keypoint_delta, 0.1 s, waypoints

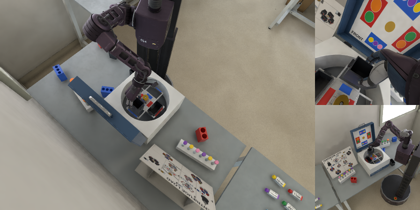R -28 948 407, 9 99 -8, -66 0 -75, 44, tips 12 9 105, 20 66 105, 5 66 105, -8 36 47, -18 35 43. Base. Camera 1932, 9 92 38, 100 -10 0

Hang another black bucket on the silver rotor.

R502515496492500489512500510t503528494i499487498m500486496r500500500l501499500 B500500500
